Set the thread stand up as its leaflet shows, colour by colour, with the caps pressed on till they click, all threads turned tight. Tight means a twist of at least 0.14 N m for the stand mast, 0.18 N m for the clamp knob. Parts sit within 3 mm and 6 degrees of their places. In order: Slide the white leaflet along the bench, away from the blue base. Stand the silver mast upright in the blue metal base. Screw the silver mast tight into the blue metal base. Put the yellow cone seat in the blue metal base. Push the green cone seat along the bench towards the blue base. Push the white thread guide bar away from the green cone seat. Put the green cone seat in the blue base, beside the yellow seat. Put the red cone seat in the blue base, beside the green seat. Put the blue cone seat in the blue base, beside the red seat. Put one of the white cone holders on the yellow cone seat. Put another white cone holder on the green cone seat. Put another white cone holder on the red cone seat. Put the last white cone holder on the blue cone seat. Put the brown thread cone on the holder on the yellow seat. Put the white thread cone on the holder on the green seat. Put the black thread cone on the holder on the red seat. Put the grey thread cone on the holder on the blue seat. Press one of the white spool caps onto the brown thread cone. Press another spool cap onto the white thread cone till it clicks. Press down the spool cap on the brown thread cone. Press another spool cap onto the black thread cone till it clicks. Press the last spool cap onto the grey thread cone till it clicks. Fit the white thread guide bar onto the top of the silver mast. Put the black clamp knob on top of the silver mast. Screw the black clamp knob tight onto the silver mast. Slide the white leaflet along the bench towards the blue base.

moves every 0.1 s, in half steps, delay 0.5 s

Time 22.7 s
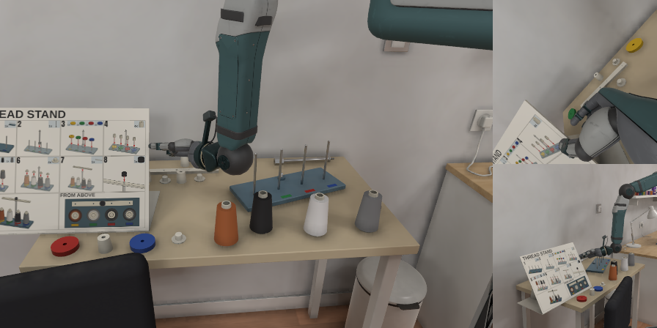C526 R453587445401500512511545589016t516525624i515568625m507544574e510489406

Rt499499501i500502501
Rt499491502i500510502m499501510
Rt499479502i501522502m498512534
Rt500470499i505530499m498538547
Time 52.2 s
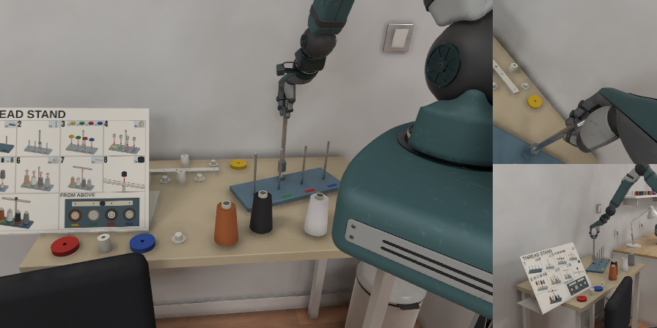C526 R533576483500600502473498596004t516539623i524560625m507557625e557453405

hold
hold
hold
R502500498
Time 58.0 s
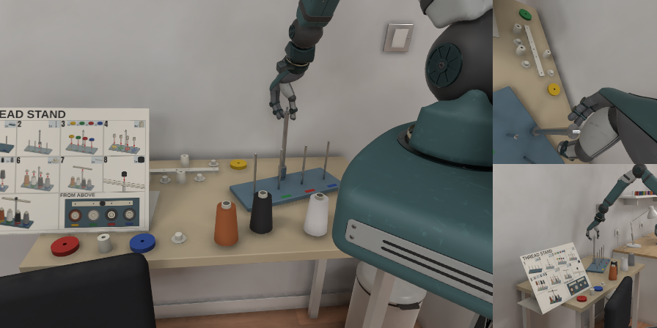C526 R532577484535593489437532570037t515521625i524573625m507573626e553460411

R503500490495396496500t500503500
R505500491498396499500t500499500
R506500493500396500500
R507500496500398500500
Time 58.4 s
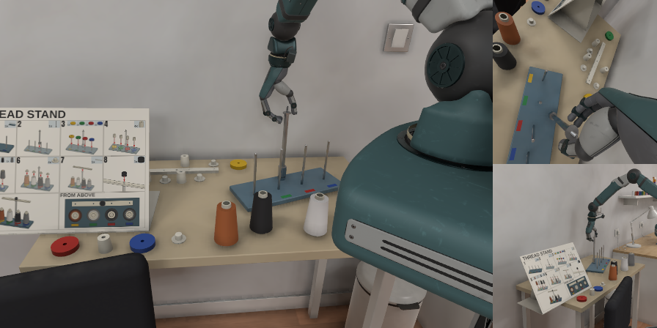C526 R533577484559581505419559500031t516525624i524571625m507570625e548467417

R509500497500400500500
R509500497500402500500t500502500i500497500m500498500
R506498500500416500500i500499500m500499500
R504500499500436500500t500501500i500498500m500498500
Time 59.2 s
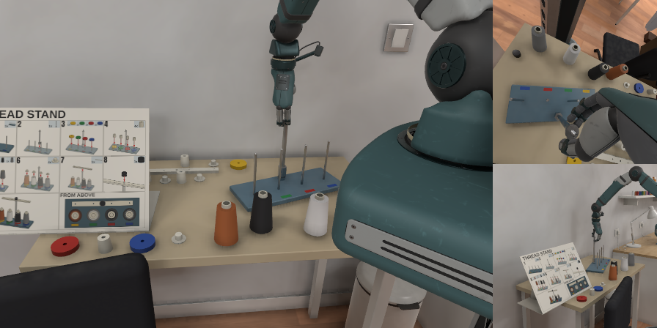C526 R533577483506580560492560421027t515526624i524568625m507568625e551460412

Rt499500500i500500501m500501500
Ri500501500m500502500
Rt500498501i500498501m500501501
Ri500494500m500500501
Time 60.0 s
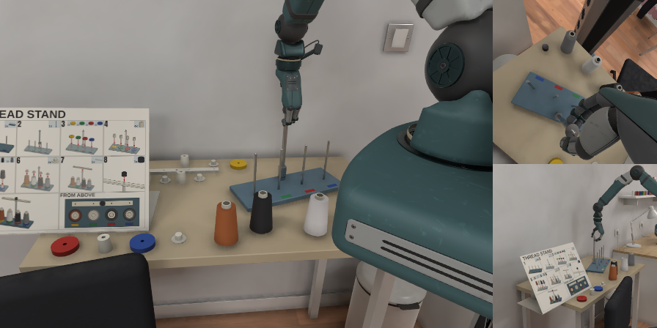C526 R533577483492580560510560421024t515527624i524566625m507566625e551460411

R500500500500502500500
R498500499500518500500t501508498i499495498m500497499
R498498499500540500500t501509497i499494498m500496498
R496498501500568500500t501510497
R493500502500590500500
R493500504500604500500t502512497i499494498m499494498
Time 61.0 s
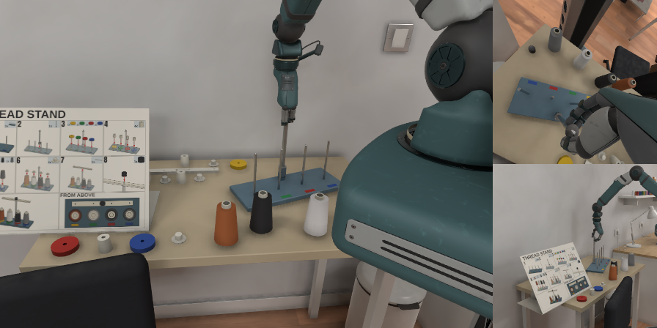C526 R533577484513580559483560422019t514529624i524562625m507565625e550462413

R497500510502614501500
R500500508500616500500m501498499
R502500509500616500500
R503500509500618500500
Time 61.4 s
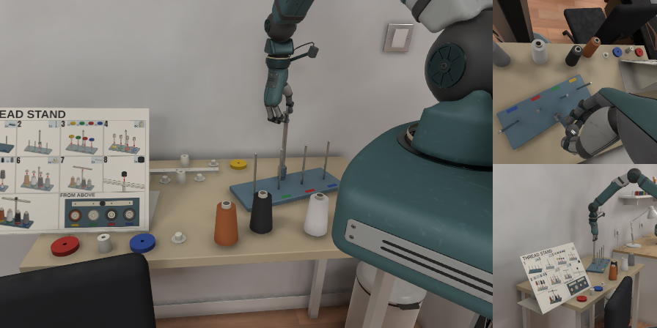C526 R533577484550580533434560455017t514530624i524561625m506563624e548466416

R506500508502618501500
R507500506502618501500
R509500505500618500500
R510500503500618500500
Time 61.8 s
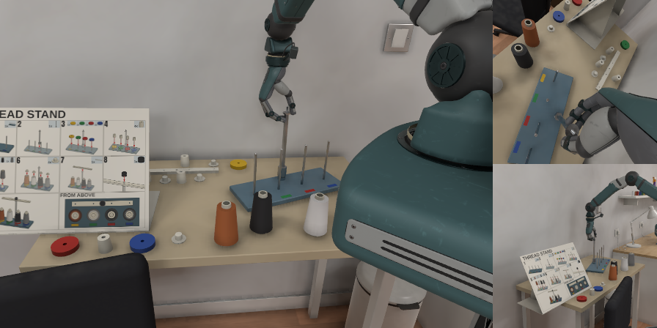C526 R533577484559580486422560518017t514530624i524562625m506563625e549470419

R510500503500618500500
R510500501500616500500
R509500498500616500500
R509500497500614500500
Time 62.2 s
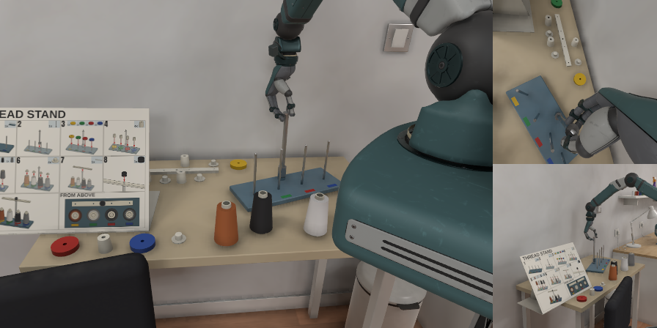C526 R533577484529580447461560570017t514530624i525562625m506563624e553471421

R507500496500612500500t503511497i498493498m500497499
R506500493500610500500t503513496i498492498m500496499
R504500493498610499500t503515496
R502500492498610499500m500496498
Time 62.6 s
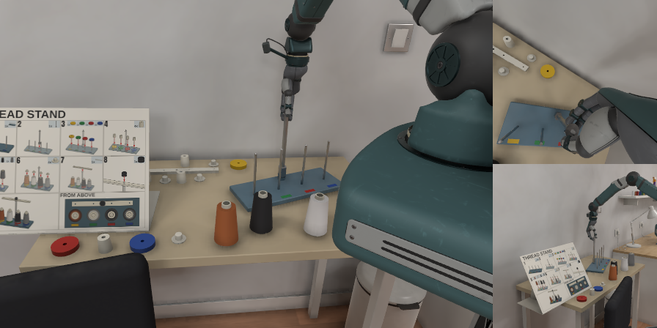C526 R533577484481580443525560576017t514530624i525562625m506563624e556467419

R502500492498608499500
R500500492500606500500t502515495m500495498
R498500491500604500500
R498500493500604500500
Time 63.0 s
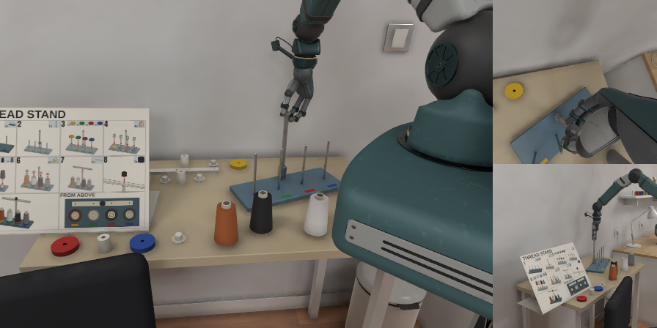C526 R533578484446580474571560536017t514530624i524561625m506562625e557463416

R495500494498602499500
R495500494500588500500
R497500497500568500500t503514496i498493498
R499500498500542500500t502511497i498496498m500497499
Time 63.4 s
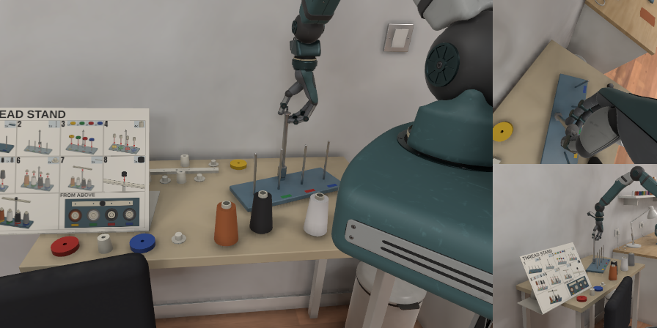C526 R533578484442580518576560477017t514530624i524561625m506563624e556460412

Rt502503499i499502499m500501500
Rt501496500i500507500m501505501
Rt501495500i500507500m501506501
Rt501495500i500507501m501507501
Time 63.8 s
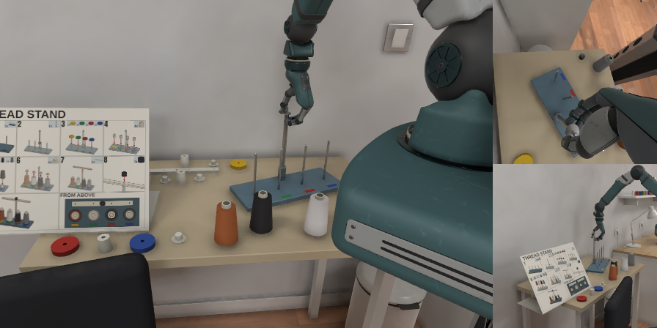C526 R533578484465580549546560435017t514530624i524561625m506563624e553459411

Ri500502500m500503500
Rt501499500
Rm500499500
R502500501500482500500
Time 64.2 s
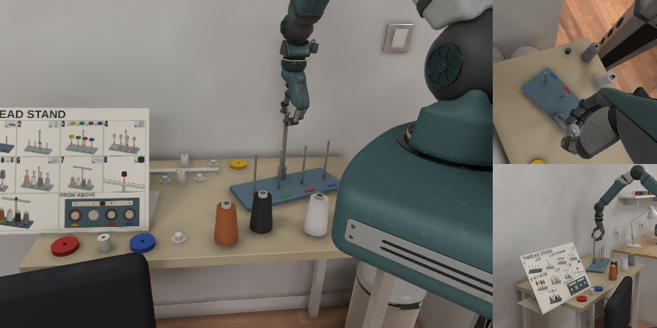C526 R533578484472580553537560429023t514528624i524565625m506565625e553459411

R501500502500460500500
R505500506500434500500
R505500506500412500500
R507500506500400500500
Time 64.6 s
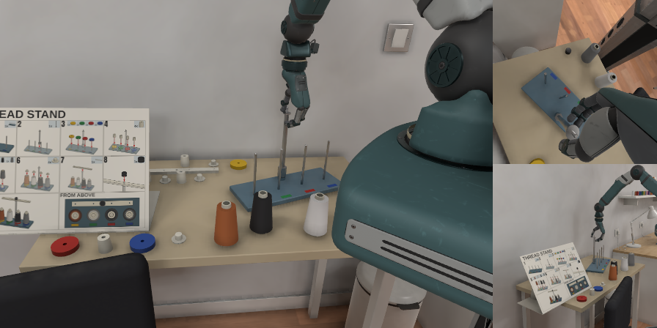C526 R533578484472580553538560429030t515524624i524569625m506569625e553459411

R504500507500396500500
R502500509500394500500
R499498510500394500500
R499498510500392500500
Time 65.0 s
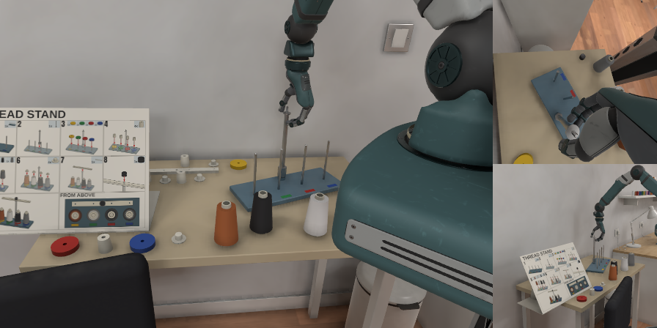C526 R533578484452580536563560451029t515524624i524569625m506569625e555460412

R498500508502392501500
R496500507502390501500
R494500507500390500500
R492500506500386500500
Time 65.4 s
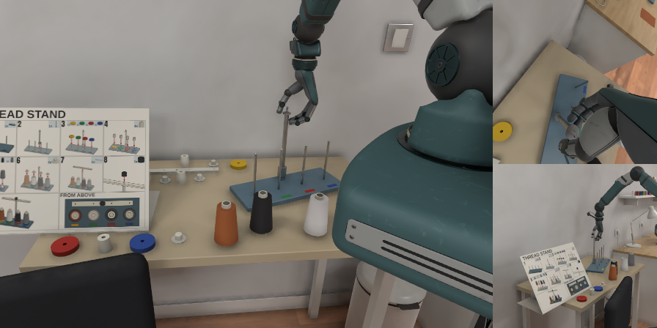C526 R533578484440580494580560506029t515524624i524569625m506569625e557462415

R491500503500386500500
R489500501500384500500
R490500499500384500500
R490500499500382500500
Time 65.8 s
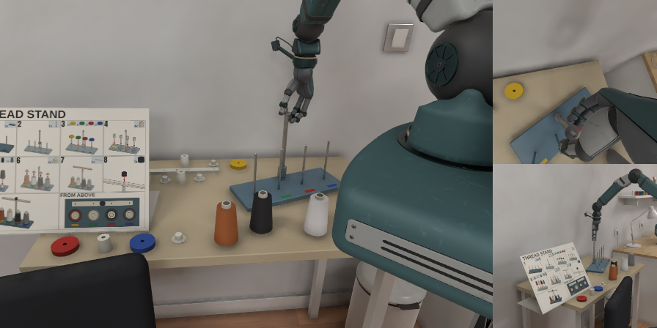C526 R533577484461580454552560560029t515524624i524569625m506569625e557466418

R490500497500382500500
R492500493500382500500
R494500492500382500500
R495500490500382500500
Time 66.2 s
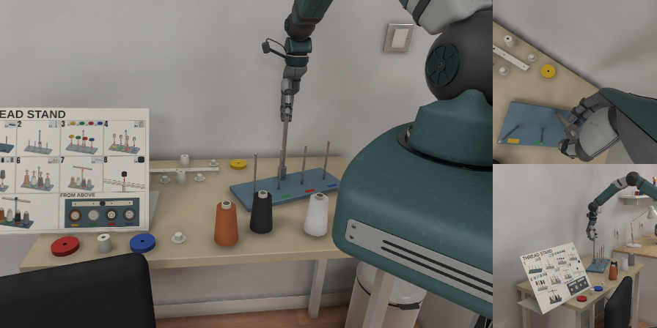C526 R533577484506580440492560579029t515524624i524569625m506569625e554470421

R497498491500382500500
R498498491500384500500
R501500490500386500500
R503500490500386500500
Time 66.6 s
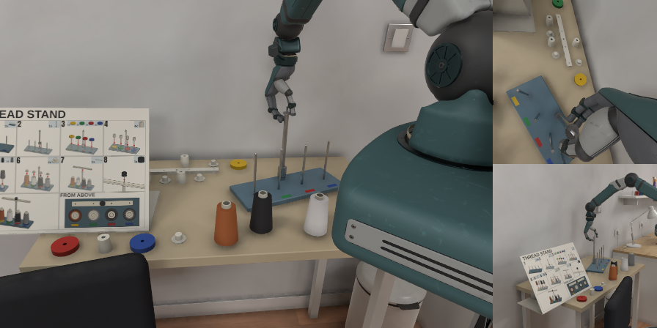C526 R533578484549580464436560547029t515524624i524569625m506569625e550471420

R505500491500386500500
R506500493500388500500
R506500493498390499500
R507500496498392499500
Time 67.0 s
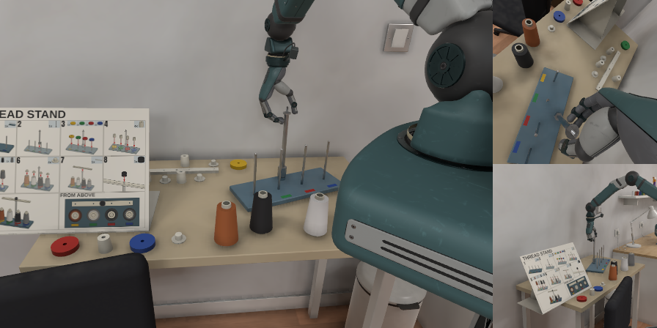C526 R533577484559580511422560485029t515524624i524569625m506569625e548468417

R509500497500394500500t500503500i500498500m500498500
R509500498500408500500i500499500
R506500500500430500500t500501500i500499500m500498500
R502500501500458500500t500503500i500499500m500498500
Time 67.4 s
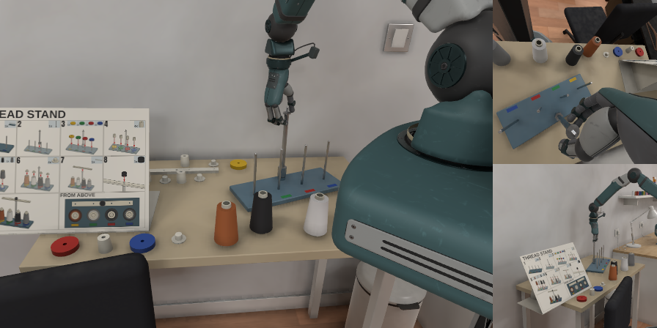C526 R533577484533580550456560434029t515524624i524569625m506569625e549463414

Rt500501500m500499500
Rt500504499i500498500m500498499
Rt499500500i500499500m500501500
Rm500501500
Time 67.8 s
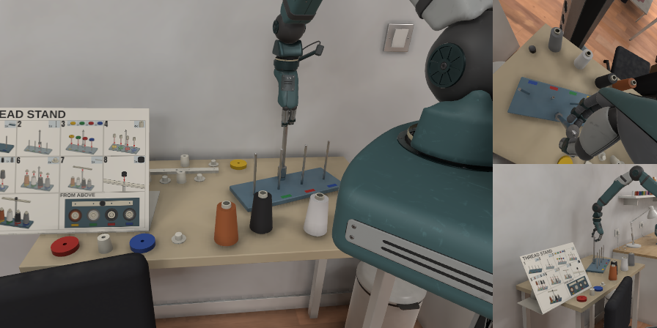C526 R533578484497580560504560420026t516527624i524568625m506567625e551460412

Rt499499501
Rt500502500i500498500m500497500
Rt500505500i500496500m500496500
Rt500506500m500495500
Rt500501500i500496500m500501500
R502500501t500502499i499500500m500499499
Rt501508498i499498500m500496499
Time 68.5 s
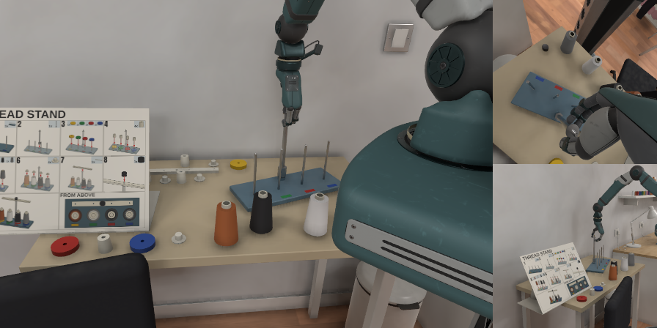C526 R533578484492580560510560421023t515528625i524566625m506566625e551460412

Rt501513497i499496499m500494498
Rt501515496i499495498m500493498
Rt501513496
R500500500500518500500t501514496
R498500499500540500500t502515496i499495499m500492497
R496500501500568500500t502516495i499494498m500491496
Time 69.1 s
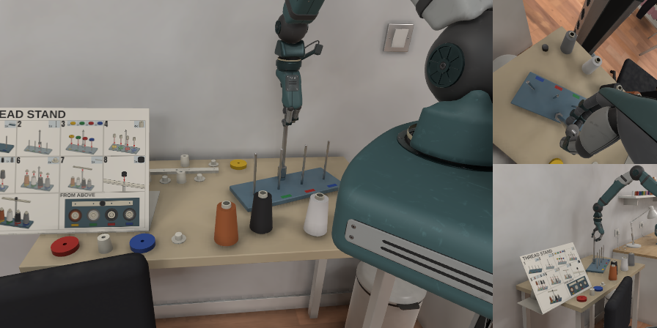C526 R533577484492580560510560421019t515530625i523562625m506565626e551460411

R495500503500592500500
R493500502502606501500
R494500505502610501500
R494500507502610501500
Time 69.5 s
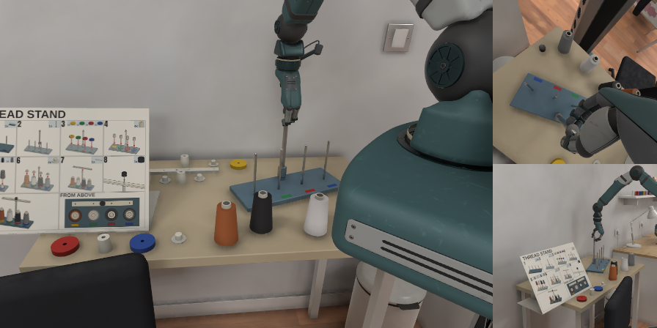C526 R533578484500580560500560420018t515530624i523562625m506565625e551461412

R496500507500612500500
R498500508500616500500
R500500508502616501500
R502500509502616501500
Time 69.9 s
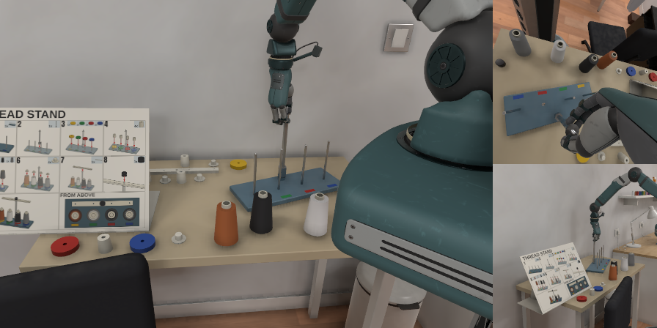C526 R533578484538580546450560438018t515531624i523562625m506565625e549464414

R503500509502618501500
R505500510500618500500
R506500508500618500500
R508500507500618500500
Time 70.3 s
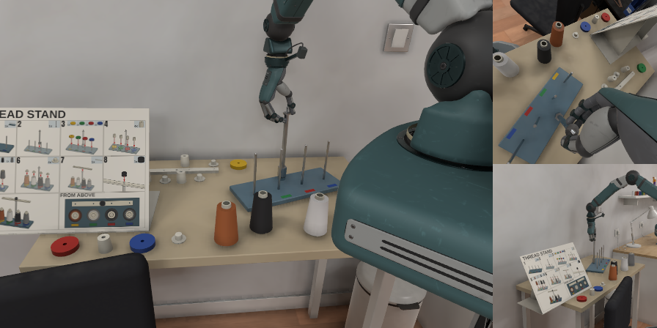C526 R533578484560580505421560493018t515531624i524562625m506565625e548469418

R511500505500620500500
R512500503500618500500
R512500501500618500500
R511500499500616500500
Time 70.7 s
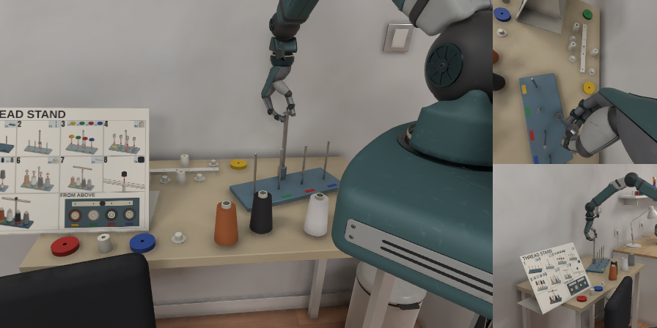C526 R533578484544580459441560554018t515531624i524562625m507565625e551471420

R511500499498616499500
R509500497498614499500
R508500494498612499500
R508500494500610500500
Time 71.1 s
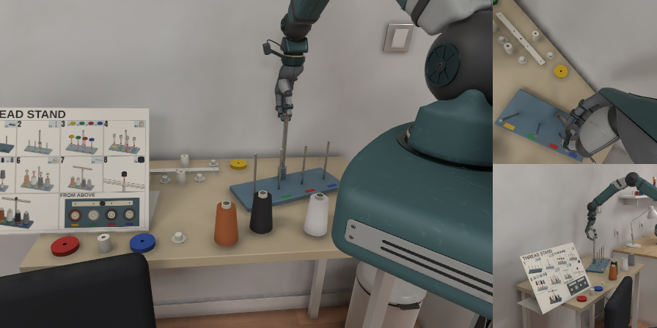C526 R533578484499580440501560580018t515531624i524562625m507564625e555469420

R506500493500610500500
R504500493498610499500
R502500492498608499500
R500498492500606500500
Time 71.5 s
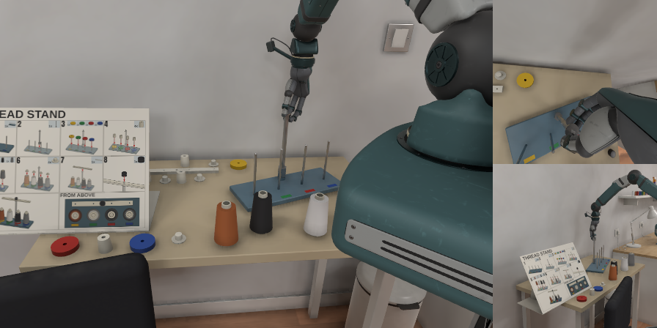C526 R533578484456580459558560555018t515530624i524562625m506564625e557465418

R500498492500604500500
R498500493500604500500
R495500494500602500500
R497498495500588500500
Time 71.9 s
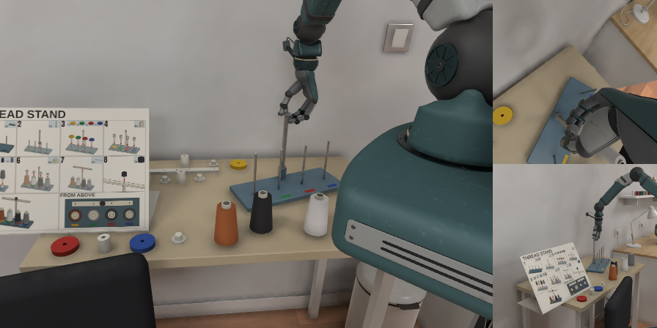C526 R533578484440580501580560499018t515530624i524562625m506563625e557461414

R497498497500568500500t502514496i499495499m500494498
R498500499500542500500t501506499i500498500m500497500
R502500501t500499500i500501500m500501500
R502500501t500497500i500503500m500503500
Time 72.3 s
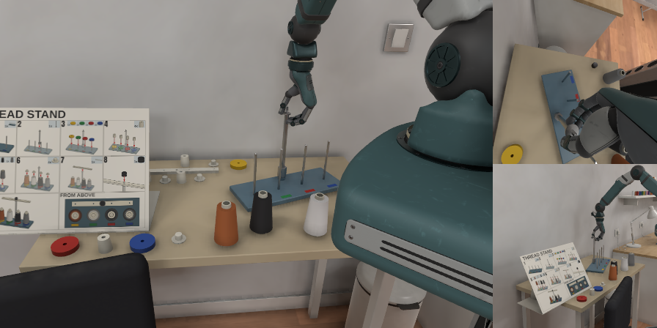C526 R533578483456580541558560446018t515530624i524562625m506564625e554459412

Rt500496500i500505500m500505500
Ri500503500
Rm500501500
Ri500502500
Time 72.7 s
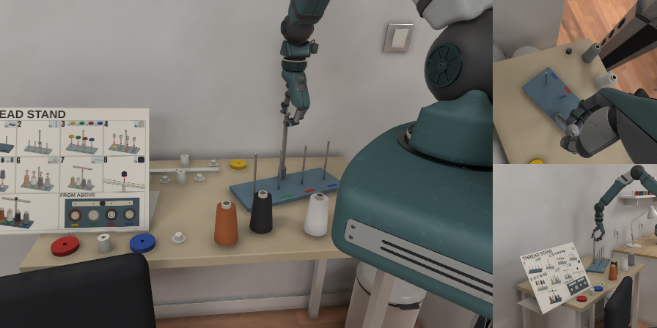C526 R533578483472580553537560429019t514529625i524562625m506564625e553459411

R498500499500498500500t501499500m501500500
R500500500500482500500m500501500
R502500501500460500500i500501500
R505500504500434500500
R507500506500412500500
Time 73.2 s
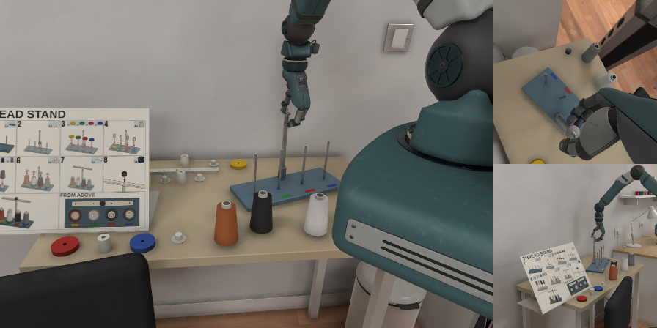C526 R533578484472580553537560429027t514525625i524566625m506568625e553459411

R506500508500400500500
R505500510500396500500
R503500509500396500500
R499500510500394500500
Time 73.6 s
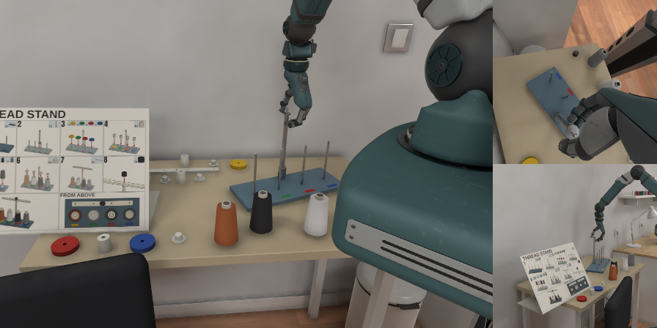C526 R533578483459580544554560441029t515524625i524568625m506569625e554459412

R498500508500394500500
R496500507500392500500
R496498507500390500500
R494500507500388500500
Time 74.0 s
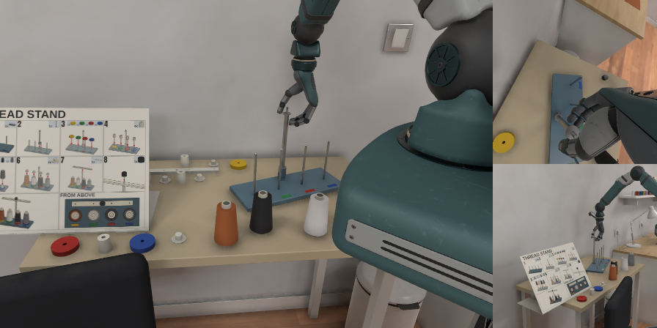C526 R533578484440580506579560492029t515524625i524568625m506569625e557461414

R492500506500386500500
R491500503502386501500
R491500502502384501500
R490500499500384500500
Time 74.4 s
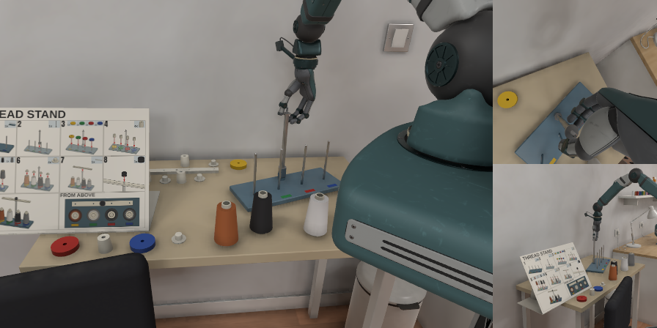C526 R533578484453580463563560549029t515524625i524568625m506569625e557465417

R490500499500384500500
R490500497500382500500
R492500493500382500500
R494498492500382500500
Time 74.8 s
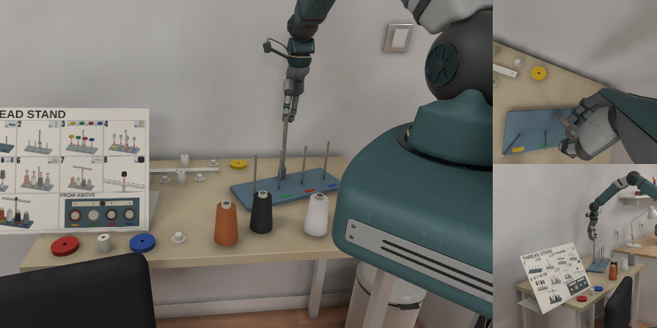C526 R533578484494580440508560579029t515524625i524568625m506569625e555469420

R494498492500382500500
R497500491500382500500
R499500489500384500500
R501500490500384500500
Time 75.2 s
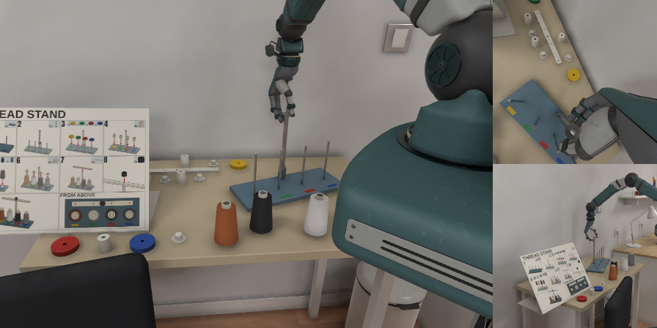C526 R533578484540580455447560560029t515524625i524568625m506569625e551471421

R503498490500386500500
R505500491498386499500
R506500493498388499500
R508500494500390500500
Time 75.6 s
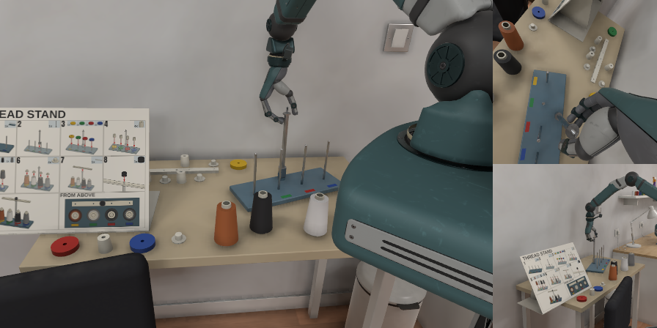C526 R533578484560580499420560501029t515524625i524568625m506569625e548469418

R507500496500392500500
R509500497500394500500t500503499i500498500m500498500
R507500498500410500500t500505499i500499500m500499500
R506500500500430500500t500502500m500498500
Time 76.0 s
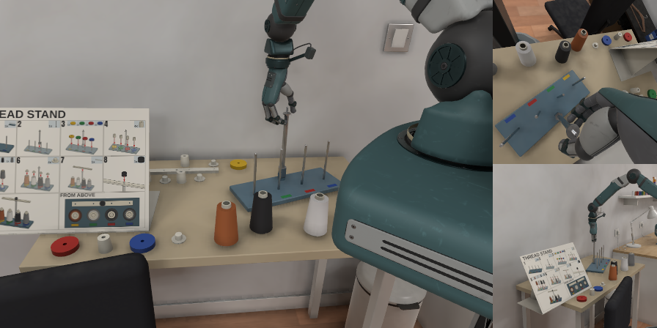C526 R533578484542580543444560443029t515524625i524568625m506569625e548464414

R504500501500458500500t500504500
Rt501509498i499497500m500496499
Rt501514496i499494499m500494498
Rt499498500i500500501m500499500
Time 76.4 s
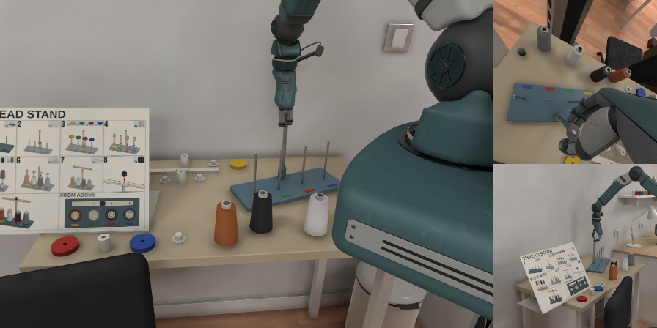C526 R533578484503580560495560420026t515527624i524567625m506568625e551461412

Ri501502501
R500500500500500500500t499497501
Ri500496500m500500501
Ri500494500m500501500
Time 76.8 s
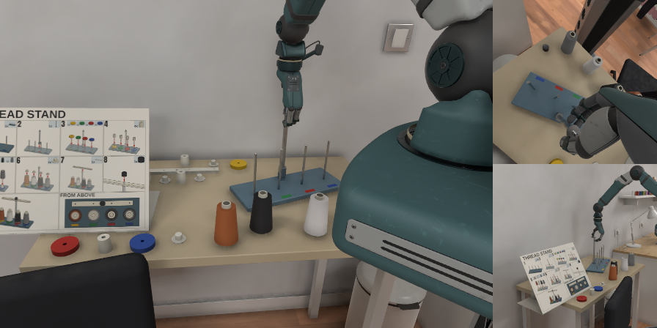C526 R533578484492580560510560421021t516530624i523564625m506567625e551460412

Ri500494500
Ri500494500
Ri500493499
Ri500493499
Ri500493499
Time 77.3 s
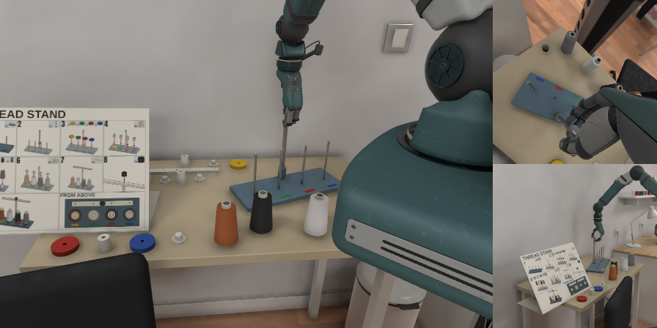C526 R533578484492580560510560421023t515526625i524563626m506567626e551460412

R498500499i499494499
Rt501508498i499497498m500497499
Rt501514497i498495498m500494499
Rt502518495i498493497m500492498
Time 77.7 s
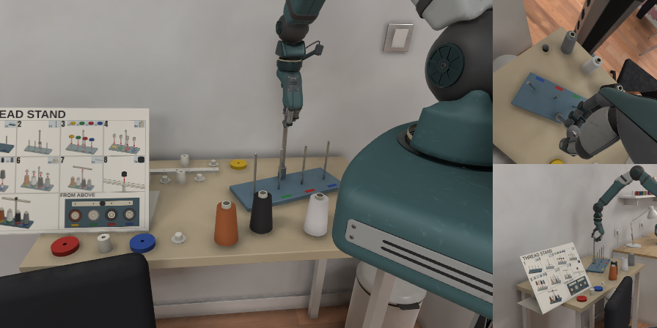C526 R533578484492580560510560421021t515526625i524557626m506567625e551460412

R496500499500518500500
R494500500500540500500t501516495i498492497m500492497
R491500502500568500500
R489500501500590500500
R489500503502604501500
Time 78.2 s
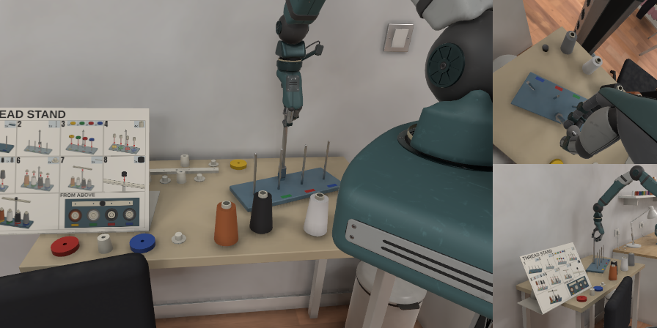C526 R533578484492580560510560421015t515530624i524554625m506566625e551460412

R490502505502610501500
R490500507502612501500
R491500510502612501500i498495498m500491497
R495500511502614501500
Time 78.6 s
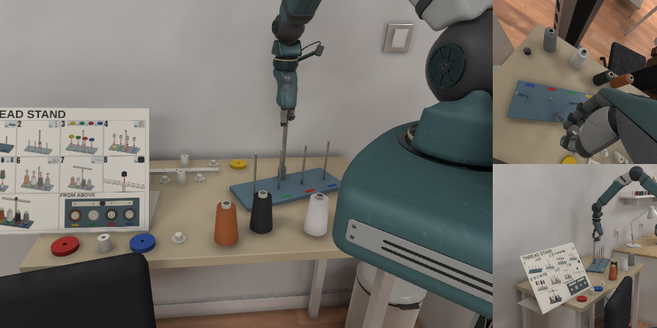C526 R533578483518580557476559423014t516530624i524552625m506567625e550462413

R496500513500616500500
R498502514500618500500
R502502513502618501500
R504500514502618501500
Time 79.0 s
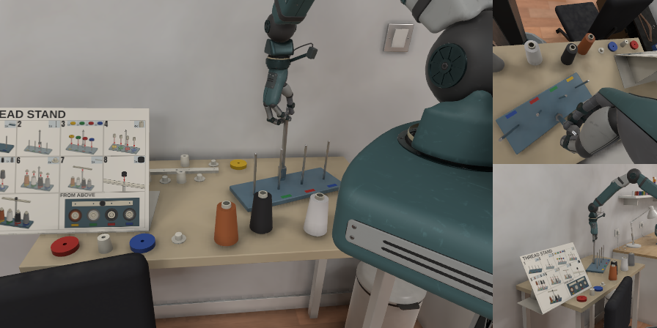C526 R533578483553580528430560462014t516530624i524552625m507567625e548466416

R507500512500620500500
R509500511500620500500
R512500508500620500500
R513500506500620500500
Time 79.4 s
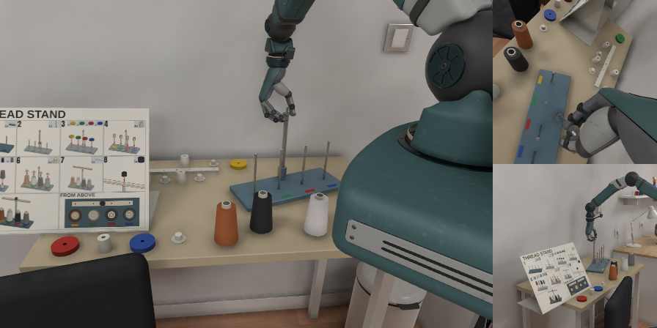C526 R533578483557580481424560525014t515530624i524552625m507567625e549470419

R513500504500620500500
R515500500498618499500
R515500498498616499500
R514500496498616499500
